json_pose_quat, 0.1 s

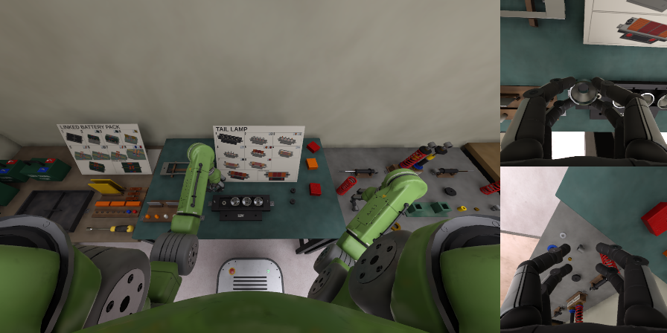R 354 -476 126, 11 -11 -99, 78 63 2, 37, tips 18 -27 147, 18 27 147, -18 27 147, -18 -27 147. L 463 166 89, 1 -1 -100, 1 -100 1, 22, tips 19 19 146, 18 -19 146, -18 -20 146, -18 19 146. Base. Head 0 57. Camera 99 -4 822, 55 0 -84, 0 -100 0
{"right": {"position": [0.354, -0.476, 0.126], "rotation": [0.074, 0.430, 0.899, -0.026], "gripper": 0.037, "thumb": [0.018, -0.027, 0.147], "index": [0.018, 0.027, 0.147], "middle": [-0.018, 0.027, 0.147], "ring": [-0.018, -0.027, 0.147]}, "left": {"position": [0.463, 0.166, 0.089], "rotation": [0.006, 1.000, 0.003, 0.003], "gripper": 0.022, "thumb": [0.019, 0.019, 0.146], "index": [0.018, -0.019, 0.146], "middle": [-0.018, -0.020, 0.146], "ring": [-0.018, 0.019, 0.146]}, "base": [0.000, 0.000, 0.000], "head": [-0.001, 0.993]}

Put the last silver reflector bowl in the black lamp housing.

{"right": {"position": [0.355, -0.476, 0.126], "rotation": [0.074, 0.430, 0.899, -0.027], "index": [0.018, 0.026, 0.147]}, "left": {"position": [0.464, 0.167, 0.088], "rotation": [0.007, 1.000, 0.003, 0.003], "gripper": 0.008, "thumb": [0.019, 0.011, 0.143], "index": [0.018, -0.006, 0.141], "middle": [-0.018, -0.006, 0.141], "ring": [-0.018, 0.006, 0.141]}, "base": [-0.034, -0.025, 0.000], "head": [0.000, 0.991]}
